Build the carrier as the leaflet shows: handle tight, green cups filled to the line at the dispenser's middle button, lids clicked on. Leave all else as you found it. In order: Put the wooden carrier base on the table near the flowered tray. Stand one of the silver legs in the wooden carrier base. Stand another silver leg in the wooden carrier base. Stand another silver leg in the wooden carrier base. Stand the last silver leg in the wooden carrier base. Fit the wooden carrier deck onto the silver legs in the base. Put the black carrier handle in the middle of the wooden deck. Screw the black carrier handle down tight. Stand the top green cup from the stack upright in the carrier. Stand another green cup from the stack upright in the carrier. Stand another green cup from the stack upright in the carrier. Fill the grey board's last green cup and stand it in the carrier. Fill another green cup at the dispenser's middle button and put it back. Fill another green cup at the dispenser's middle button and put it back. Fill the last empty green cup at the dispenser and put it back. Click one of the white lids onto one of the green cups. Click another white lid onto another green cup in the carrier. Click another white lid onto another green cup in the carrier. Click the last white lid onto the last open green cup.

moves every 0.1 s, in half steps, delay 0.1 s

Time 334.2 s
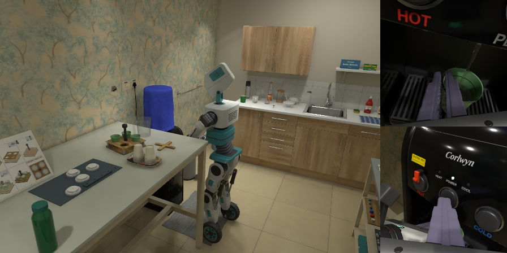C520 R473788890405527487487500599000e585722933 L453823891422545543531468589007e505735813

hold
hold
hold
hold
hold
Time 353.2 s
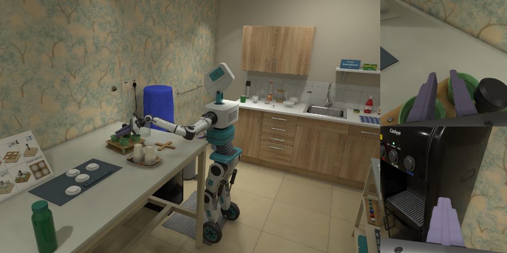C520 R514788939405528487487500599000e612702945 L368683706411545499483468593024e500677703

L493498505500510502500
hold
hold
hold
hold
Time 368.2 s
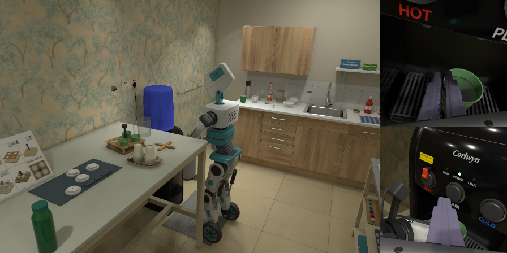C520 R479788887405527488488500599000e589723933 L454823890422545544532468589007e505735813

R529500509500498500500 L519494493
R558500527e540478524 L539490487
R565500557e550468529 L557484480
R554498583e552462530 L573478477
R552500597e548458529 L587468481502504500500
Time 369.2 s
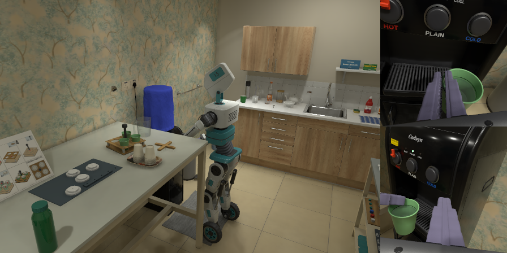C520 R505788922405528487487500599000e608708943 L487803892432545557547468582007e493731807

R543500585 L561396576502540502500e462436532
R536500570 L562396574502538502500e466434530
R519500538 L559394568502538500500
L554390561500536500500
L536382545500530502500
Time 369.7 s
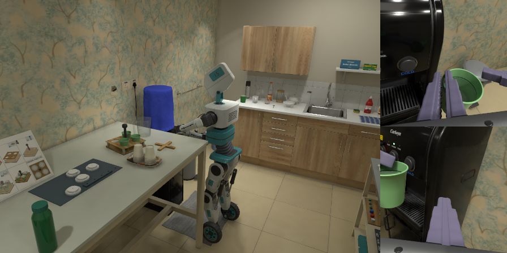C520 R514788939405527487486500599000e612702945 L504775910456545578573468560007e482714814

R500500500 L520376526502522500500e461416503
L496374501502512500500e457414488
R500500500 L473378479502502500500e458418474
L457384460502494500500
L444390449502488500500
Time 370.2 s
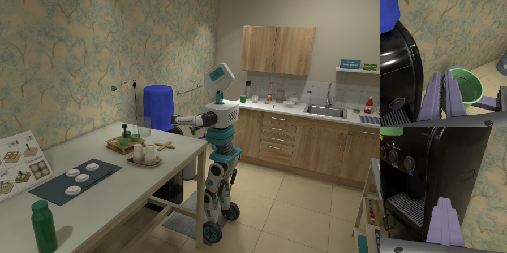C520 R514788939405527487487500599000e612702945 L504742912466544583581469550007e471691813

L437394444502484500500
L435396441500482502500
L436396440500482502500
L436396440500482500500
L434396439502482500500
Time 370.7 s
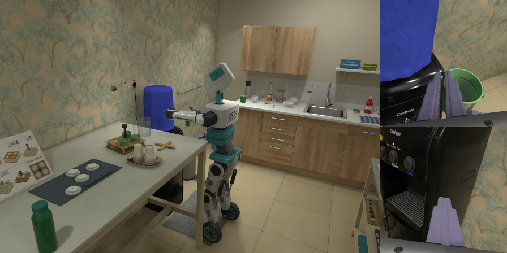C520 R514788939405527487487500599000e612702945 L488713896455544578574469560007e462672797

L434396439502480500500
L436398438500480500500
L436396438500482500500e506442420
L434396439502482500500
L434396437502482500500
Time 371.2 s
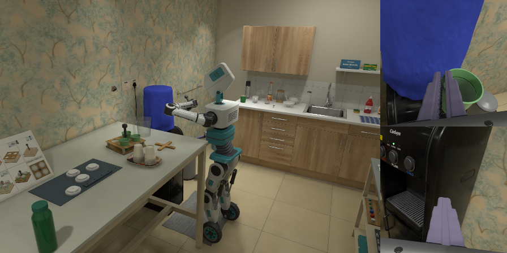C520 R514788939405527487487500599000e613703945 L471684879444543570564469570007e461656776

L433400433500482500500
L432406427500482500500
L430418418502482500500
L429432410502480500500
L427446399500480502500e522506423
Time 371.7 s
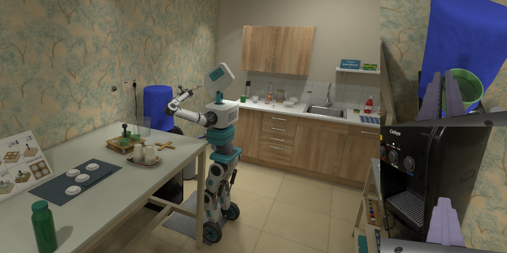C520 R514788939405527487487500599000e613703945 L453659859433543560552469580007e465649755

L426458393500480502500e525516419
L427474387500478500500e527526420
L427486385500480500500
L427492385500480500500
L428494383500480500500
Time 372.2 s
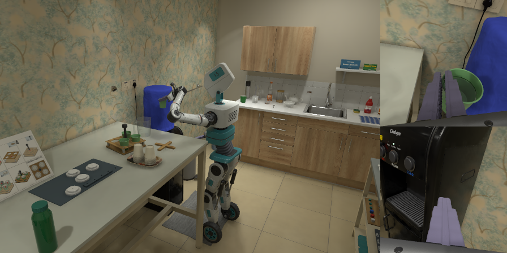C520 R514788939405527487487500599000e612702945 L433651829423543547537469588007e472655733

L430494384500480502500
L430494384500480502500
L430494384500480500500
L430494384500480500500
L430494384500480502500
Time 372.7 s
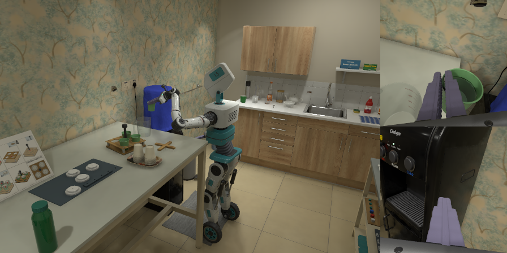C520 R514788939405527487487500599000e613702945 L413650797416543532520470593007e481666718

L430494382500480502500
L432494382500480500500
L432492384502480500500
L432494384500480502500
L432494382500480502500
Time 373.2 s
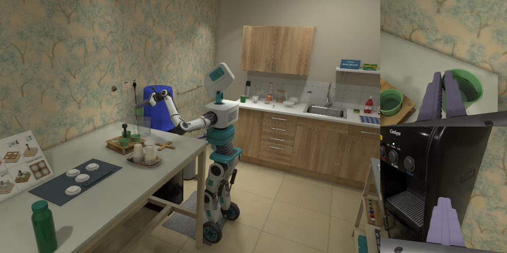C520 R514788939405527487487500599000e613702945 L394648765411543517503469595007e487671712

L432492382500480502500
L432492384500480502500
L431494386500480502500
L433500386500482502500
L437518391500486502500
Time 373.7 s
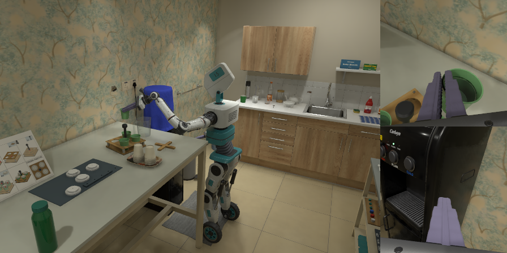C520 R514788939405527487487500599000e613702945 L375647732410543500486470594007e487671713

L441536400500488502500
L454564420500494502500
L468582443500500502500
L482580462500504502500
L491566480500506500500
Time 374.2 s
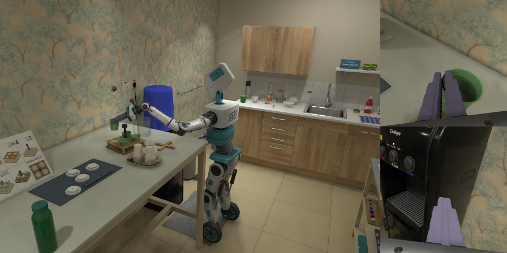C520 R514788939405527487487500599000e613702945 L362663710409542495481470594007e487672712

L497538495
L500512502502502500500
hold
hold
hold
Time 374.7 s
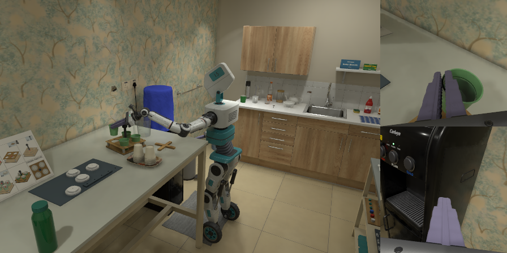C520 R514788939405527487487500599000e613702945 L361670708409542497483470594007e490674710

hold
L500498502
L500498502
hold
hold
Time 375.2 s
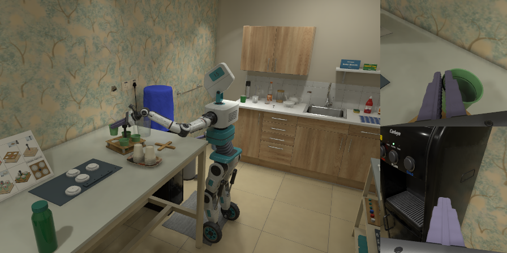C520 R514788939405527487487500599000e613702945 L361670708409542498483470594007e490674710

L499518504500506500500
L499538506500512502500
L502546502500512502500
L504542501500510500500
L504542501500506500500
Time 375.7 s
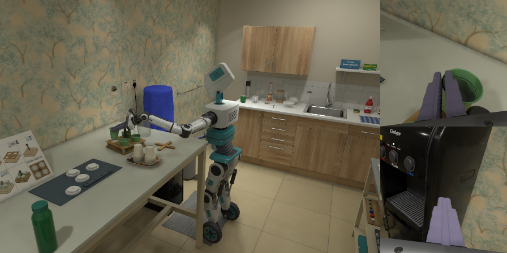C520 R514788939405527487487500599000e613702945 L361678709409541504490470595007e493675708

L504542501500504500500
L502540500
L502540500
L500534500
L500524500500500500514
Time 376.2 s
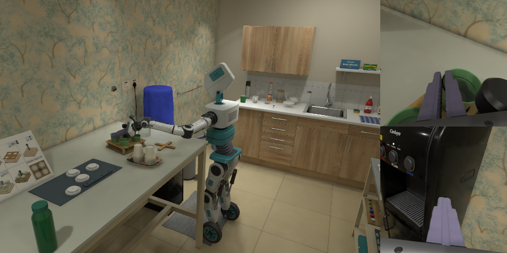C520 R514788939405527487487500599000e613702945 L362689709409541506493470595007e497676705

L500514500
hold
hold
hold
hold
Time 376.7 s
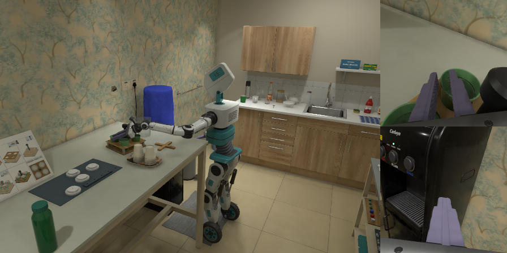C520 R514788939405527487487500599000e613702945 L362691709409541506493470595021e497676705

hold
hold
L500500498
hold
hold
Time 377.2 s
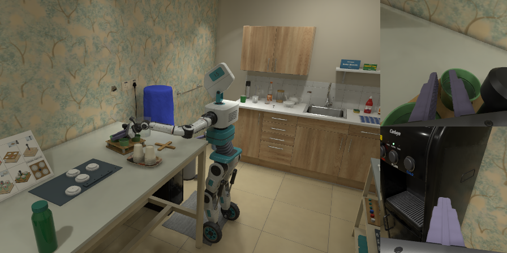C520 R514788939405527487487500599000e613702945 L362691709409541506493470595021e497676705

hold
R522494490 L509480496
R542484481500500500510 L516456491
R543466487500502500509 L518438491
R528446501500506498522 L511432496
